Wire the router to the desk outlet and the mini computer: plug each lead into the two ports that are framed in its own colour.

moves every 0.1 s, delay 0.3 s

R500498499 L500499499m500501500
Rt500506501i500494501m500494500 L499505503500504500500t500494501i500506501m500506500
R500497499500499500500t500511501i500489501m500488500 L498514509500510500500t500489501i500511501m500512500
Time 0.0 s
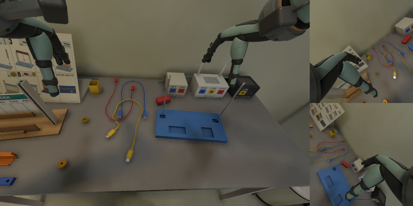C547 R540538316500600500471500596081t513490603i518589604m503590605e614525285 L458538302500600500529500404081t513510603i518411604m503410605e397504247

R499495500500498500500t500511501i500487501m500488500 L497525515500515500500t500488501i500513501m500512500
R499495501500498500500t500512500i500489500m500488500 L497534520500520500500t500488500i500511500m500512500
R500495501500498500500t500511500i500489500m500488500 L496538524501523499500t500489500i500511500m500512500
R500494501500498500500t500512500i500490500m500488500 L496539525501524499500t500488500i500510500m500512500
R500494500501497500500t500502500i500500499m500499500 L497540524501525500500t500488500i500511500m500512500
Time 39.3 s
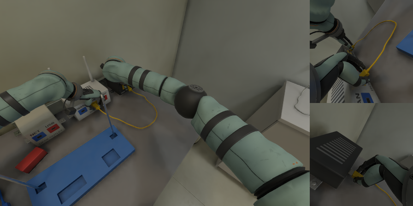C547 R475609376480597514569504572012t513526605i519550606m503552605e530561310 L446609342496600508432503426025t512480604i518443605m502443605e395566259

R501498499500499500500
R499498500501498499500 Li500499500
R498498501501498499500
R498498501
R497498501
R497498501
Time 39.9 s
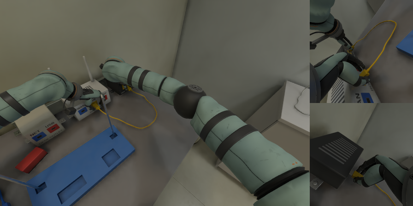C547 R474609377480597515568503573012t513526605i519550606m503552605e529561310 L446609342496600508432503426026t512480604i518442605m503442605e395566259

R498498501
R497499501
R496499501
R496498502
R497498501
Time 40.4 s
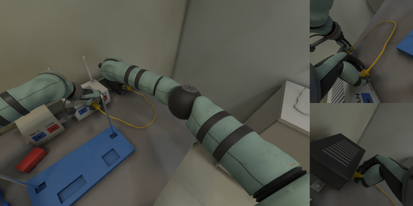C547 R473609378481597514567502574012t511526604i519550606m503552605e525560308 L445609342496600508432503426026t512480604i518441605m503442605e394567259

R502499497
hold
hold
hold
Rt506517495i498487495m500494498
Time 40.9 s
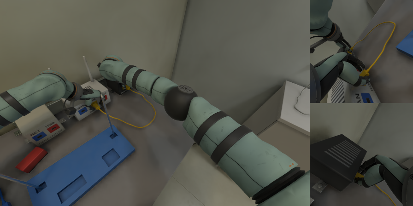C547 R472609379480597515567502574012t511526604i519550606m503552605e522560307 L445609343496600508432503426026t512480604i518441605m503442605e395567260

hold
hold
R503498497
R504498496
hold
hold
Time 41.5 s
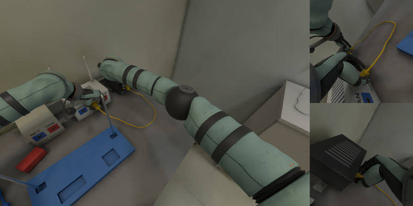C547 R472609379480597515567502574012t511526605i518550606m503551605e524560307 L445609342496600508432503426026t512480604i518441605m503442605e395567259

Rt504515495i499489496m501496498
Rt502506498i500495498m500498499
Rt500499500i500501500m500501500
Rt500499500i500501500
Rt500499500i500502500m500502500
Rt500498500i500502500m500502500
Rt500496500i500505500m500505500
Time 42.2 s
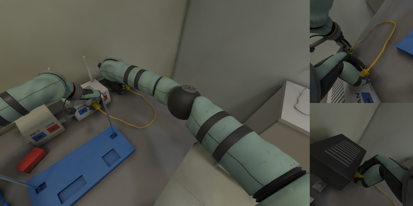C547 R472609378480597515567502574015t512524605i518551606m503552605e525560308 L446609342496600508432503426026t512480604i518441605m503442605e395566259

Rt500494500i500507500m500506500
Rt500497500
Rm500502500
Rt500501500i500500499
hold
hold
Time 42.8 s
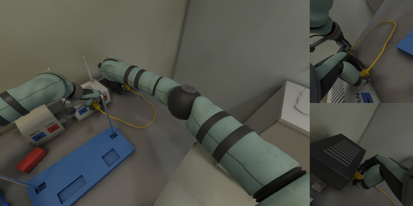C547 R473609378481597515567502574027t512519605i518558606m503558605e525560308 L446609342496600508432503426026t512480604i518441605m503442605e395566259

hold
hold
hold
R503498497
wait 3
Lt500496500i500503500m500505500
L500498500
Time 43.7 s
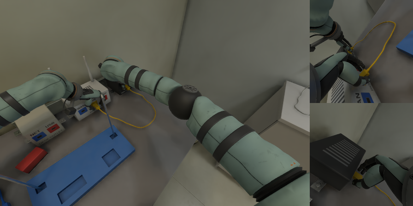C547 R473609378481597515567502574026t512520605i518558605m503559605e526560308 L446609342496600508432503426026t512480604i518441605m503442605e395566259

Lt500496500i500503500m500505500
Lt500496500i500503500m500505499
Li500503500m500505500
Lt500501500i500503500m500505500
L500499500i500504500m500499500
L498499501
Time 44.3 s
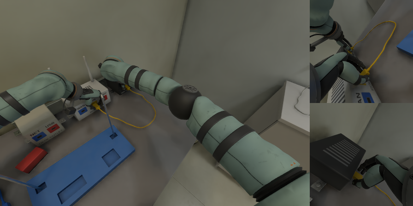C547 R473609378481597515567502574026t512520605i518558605m503559605e526560308 L445609343496600508432503426017t513476604i518445605m503448605e395566259

L497498502i500504501
L497498502t500496500i499501500m500502500
L497498501t501484496i499508497m500506498
Lt503474490i499514493m501509496
L500498500t503471487i499518491m501510495
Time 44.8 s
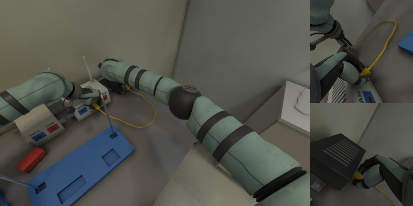C547 R473609378480597515567502574026t512520605i518558605m503559605e526560308 L444609343496600508432503426016t513477604i518449606m503448605e395566259

hold
Li499519491m500511495
Lt501483494i500512496m500507498
Lt500497499i501502499m500501499
Lt500501500i501499500m500499500
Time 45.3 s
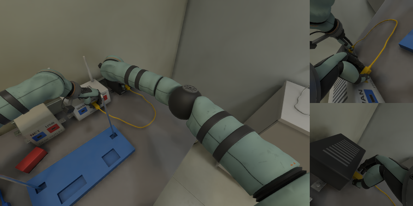C547 R473609378480597515567502574026t512520605i518558605m503559605e526560308 L444609344496600507432503426011t514473604i517450605m504450605e395566260

Lt500501500i500499500m500498500
Lt500502500i500498500m500498500
Lt500502500i500498500m500497500
Li500498500
Lm500497500
hold
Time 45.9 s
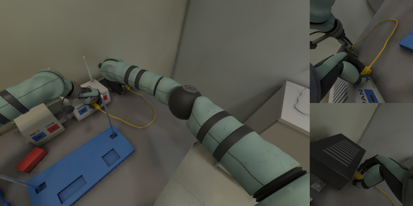C547 R473609378481597515567502574026t512520605i518558605m503559605e526560308 L443609344496600508432503426017t514477604i518447605m504448605e395566260

Lm501498500
L503499497m501500500
L510499491499498500500m500501500
L515499487498496501500t499500500i500499500m499499500
L516499487498496501500
L513500489i500498500
L507499494499499500500
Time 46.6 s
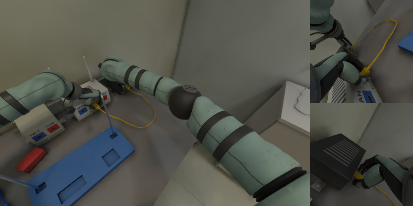C547 R473609378481597515567502574026t512520605i518558605m503559605e526560308 L445609342496600507433502426020t514477604i518445605m505445605e395566259

L502499498
hold
hold
Lt499496500i500504500m500504500
Lt499495500
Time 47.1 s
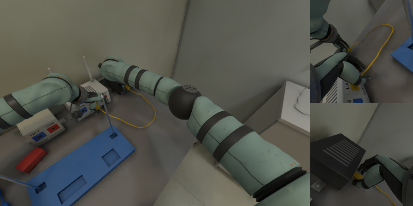C547 R473609378480597515567502574026t512520605i518558605m503559605e526560308 L450610338495600504436500423021t513478604i518443605m504444605e395566259

Li500505500m500505500
Lt500496500i500505500m500505500
Lt500496500i500505500m500505500
Lt500496500i500505500m500505500
Lt500496500i500505500m500505500
Lt500496500i500505500m500505500
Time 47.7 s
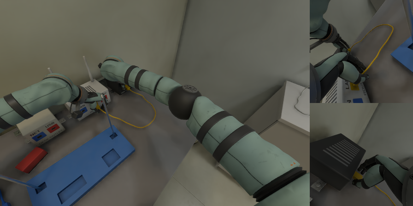C547 R473609378480597515567502574026t512520605i518558605m503559605e526560308 L450610338495600504436500423011t513473604i518449605m504449605e395566259

Lt500495500i500506500m500500499
Lt500494500i500506499m500499499
Lt500493499i500507498
Lt500494498i500505499m500502500
Lt501485494i499511496m500506498
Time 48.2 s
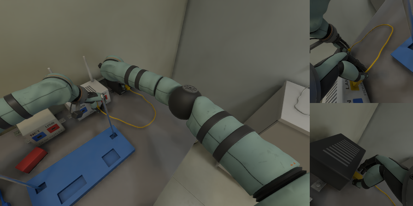C547 R473609378480597515567502574026t512520605i518558605m503559605e526560308 L450610338495600504436500423002t513469605i518455606m504454606e395566259

Lt502477490i498516493m500509497
Lt502474488i497516492m500508496
Lt502479492i499512495m501506498
Lt502477491i499514494
Lt501476490m501506497
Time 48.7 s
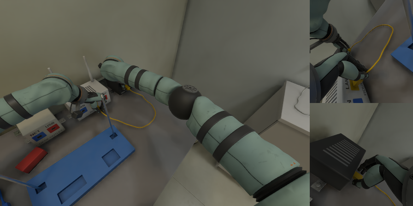C547 R473609378480597515567502574026t512520605i518558605m503559605e526560308 L450610338495600504436500423000t513469606i518458605m503455605e395566259

Lt500474489i494515493m500508496
L500498499500500501500t501472488i495517492
L498498500
L497499501
L496499502i497519491
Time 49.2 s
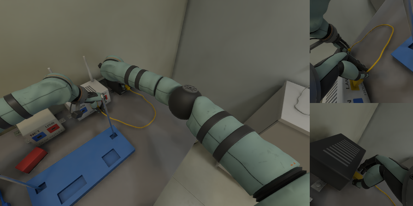C547 R473609378481597515567502574026t512520605i518558605m503559605e526560308 L450610338495600504436500423000t514468605i520457606m504456605e395566259

L495499503
L494499504
L493499504
L492499504
L491500505m501508496
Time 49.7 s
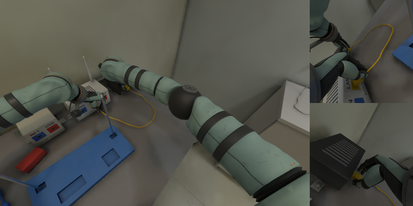C547 R473609378480597515567502574026t512520605i518558605m503559605e525560308 L449610340495600504436500423000t514468606i519456606m503456605e394566260

L490500505
L499500499500500500500
L499500499
hold
hold
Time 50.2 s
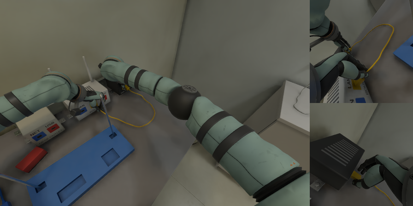C547 R472609378480597515567503574026t512520605i518558605m503559605e524560309 L448610341495600504436500423000t515468606i519456606m505457605e394566261

hold
hold
L500499499500500500500
hold
hold
hold
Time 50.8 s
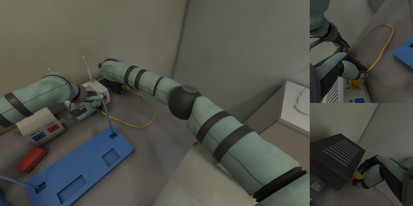C547 R473609378480597515567502574026t512520605i518558605m503559605e525560308 L449610340495600504436500423000t514468606i519456606m505457605e395566260

L501498499
hold
hold
hold
Ri500501501m500501500
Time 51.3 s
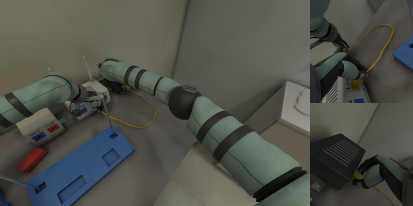C547 R473609378480597515567502574026t512520605i518558605m503559605e526560308 L450610339495600503436500424000t514468606i519456606m505457605e395566260

Rt500496500i500504501m500504500 Lt501478491i497514494m499504498
Ri500504500 Lt499496497i498499499m499493500
Lt498512499i499483501m499483501
Lt498517499i499483499m500485500
Lt498518499i499483498m500487500
Lt499510500i499492499
Lt500503500i499497500
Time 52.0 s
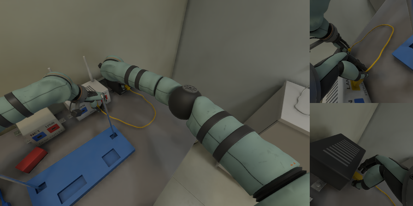C547 R473609378481597515567502574033t512517605i518562605m503562605e526560308 L450610339495600504436500423005t514469605i519452606m504450605e395566260

hold
Lt500499500
hold
R503489496500499500500 L500495499
R505476494500497500500 L498490498501500501500
R507465488499491498500 L499484497
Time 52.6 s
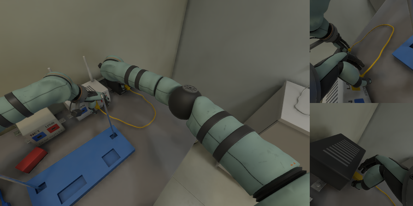C547 R473609378480597515567502574034t512516605i518562605m503563605e526560308 L450610339495600504436500423035t513485604i518437605m504437605e395566260

R508458482497482496500 L502481497
R508458479497475495500 L501478496500502501500
R506463478497472494500 L499475495500503500500
R505467477497471494500e525487506 L495474494501506500500
R504468477498470493500e523487504 L489476494501509501500
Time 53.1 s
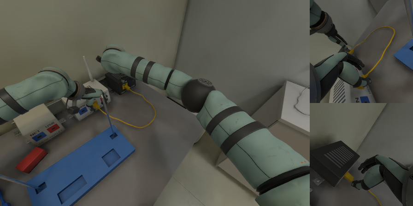C547 R475595373482598510556502583034t512516605i518563605m503563605e537556313 L449604339495600504436500423035t513484604i518437605m504437605e394563260

R504469477499469493500 L486477493500511501500
R504469477499469493500 L485477492500512500500
R505469476500470493500 L486478492500512500500
R505469476501470493500 L486480493500511500500
R504469476502470493500 L488481494501510500500
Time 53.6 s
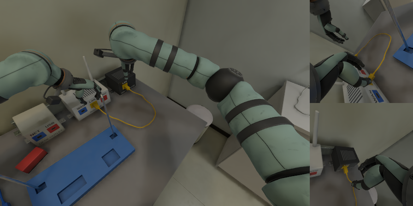C547 R478577361492600500503500600034t512516605i518563605m503563605e552550316 L445591336494600506426500433035t513484604i518437605m504437605e390556257

R504469476503469494500 L489483494501509501500
R504470476503470495500 L490484494500508501500
R504471477504471495500 L491485495500507500500
R504474480504474496500 L492487495500506500500
R504477482503478497500 L493489496500505500500
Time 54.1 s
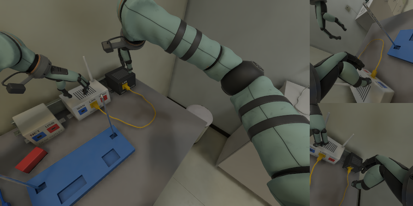C547 R481561348505600503447500585034t512516605i518563605m503563605e560544316 L437581333495600509413500450035t513484604i518437605m504437605e388553255

R503481485502483497500 L495491497500505500500
R502486489502487498500 L496492497500504501500
R502491494501492499500 L497494497500502501500
R501496497
hold
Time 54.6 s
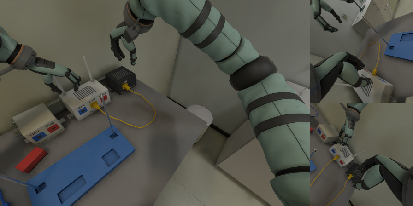C547 R483548338509599514414500551034t512516605i518563605m503563605e563540316 L432575331497600509408500461035t513484604i518437605m504437605e387550254

hold
R501498499
hold
hold
R500498500
hold
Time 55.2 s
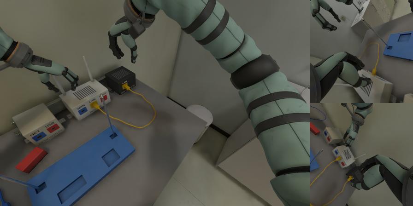C547 R483546337508599515412500547034t512516605i518563605m503563605e563539316 L432574330496600509407500462035t513484604i518437605m504437605e387549254

R500499499
hold
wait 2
Re507487498
Re515469494
Re515464491 L501498499
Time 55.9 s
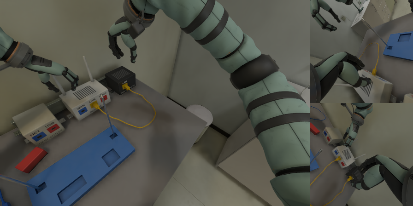C547 R482546337508599515412500547034t512516605i518563605m503563605e563539316 L432574330496600509407500462035t513484604i518437605m504437605e387549254

Re513465489
Re509465488 Le502501502
Re506468487
Re503467485
Re500468484
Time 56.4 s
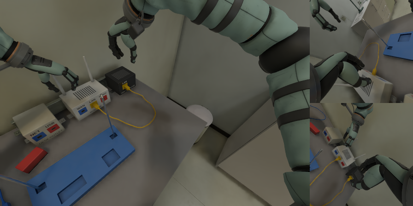C547 R482546337509599515412501547034t512516605i518563605m503563605e570524312 L432574330496599509407500462035t513484604i518437605m504437605e387549254

Re496470484
Re495471483
Re493476485
hold
hold
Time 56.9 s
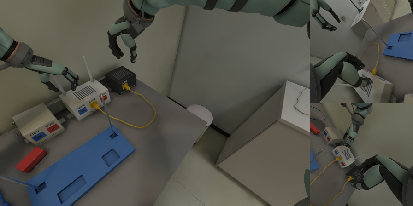C547 R482546337508599515412500547034t512516605i518563605m503563605e572505303 L432574330496600509407500462035t513484604i518437605m504437605e387549254

hold
B500500502
B500498508
B501496517
B502494526
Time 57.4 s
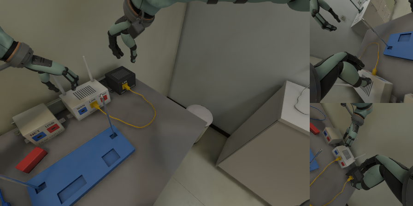C547 R482546337508599515412500547034t512516605i518563605m503563605e570498299 L432574330496600509407500462035t513484604i518437605m504437605e387549254

B502491536
B502489545
B503488553
B504486559
B504484566
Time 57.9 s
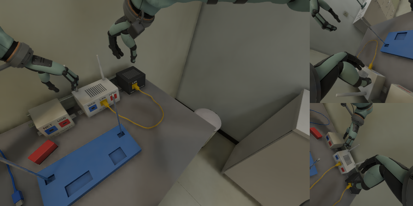C547 R482546337508599515412501547034t512516605i518563605m503563605e572498297 L432574330496600509407500462035t513484604i518437605m504437605e387549256

B504483571
B505483574
B505482577
B505482578
B505482578
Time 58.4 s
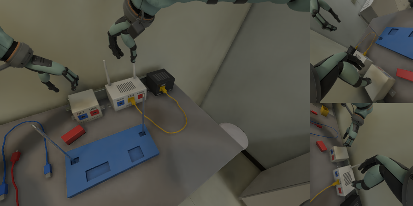C547 R482546337508599515412501547034t512516605i518563605m503563605e572498296 L432574330496600509407500462035t513484604i518437605m504437605e388549257

B505482577
B504482574
B504484570
B504485565
B504486558
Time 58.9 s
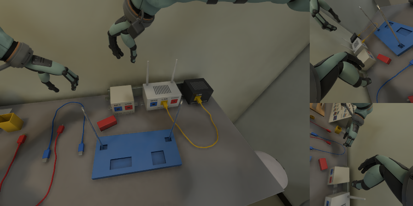C547 R482546337509599515412501547034t512516605i518563605m503563605e572498296 L432574330496600509407500462035t513484604i518437605m504437605e388549257

B503488551
B502490544
B502492535
B501494525
B501496516
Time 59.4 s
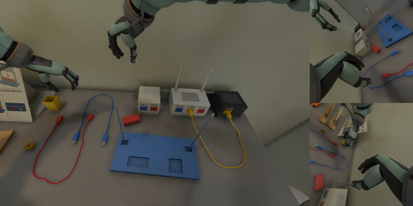C547 R482546337509599515412501547034t512516605i518563605m503563605e570498298 L432574330496600509407500462035t513484604i518437605m504437605e387549254

hold
hold
hold
hold
R494508499500499500500t500502500i500498500m500498500 L497503500500503500500t500498500i500502500m500502500
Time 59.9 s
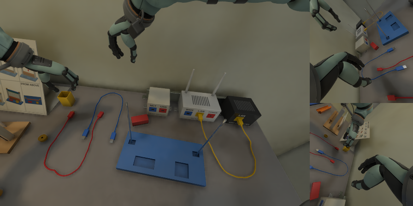C547 R482546337508599515412501547034t512516605i518563605m503563605e570498299 L432574330496600509407500462035t513484604i518437605m504437605e387549254

R487519499500497500500 L493509501500506500500t500494499i500504499
R480528500500495500500 L490514503499508500500t500498500i500501500
R475533500500495500500 L488516504499510500500t500493499i500504499m500502499
R474537499500495501500 L486518504500512500500t500501500i500499500m499500500
R474537499500494501500 L485520504500513500500m500500501
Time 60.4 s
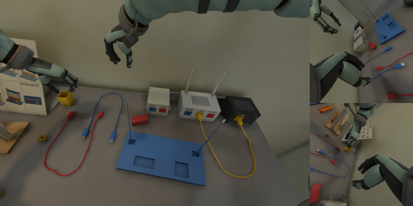C547 R478552338508599515410501544031t512517605i518561605m503561605e568500301 L430577331497600509405500468029t513481604i518440605m504439605e387551255

R473537499500494501500e471522512 L486521504499512500500i500498501m500499501
R473538499501494501500 L487522503499511500500
R474538499501494501500 L488521503500510501500
R474537499500494501500 L490519502500509501500
R477537500500495501500 L493517502499507501500
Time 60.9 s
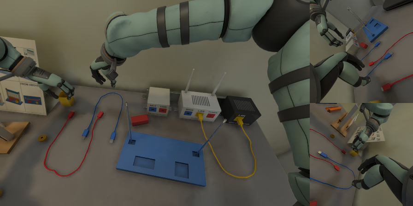C547 R463574338506599515406501535030t512518605i518561605m503561605e554510307 L422589334500600508400501490030t513481604i518439605m503439606e392556259

R481536500501496501500 L496515501500505501500
R486531499501497501500 L498513500500503500500
R491527499500498500500e485521501 L499512499500502500500
R496522499500498500500 L499509499
R499515499 L500507499
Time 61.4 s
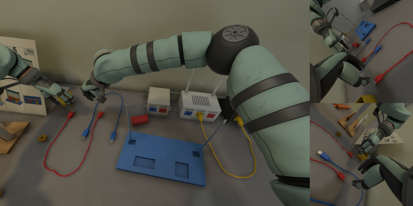C547 R450595338504599516403500525030t512518605i518561605m503561605e540525311 L417600335501600507400500505030t513482604i518439606m503439606e398560263

R500507499
L502499498
hold
hold
hold
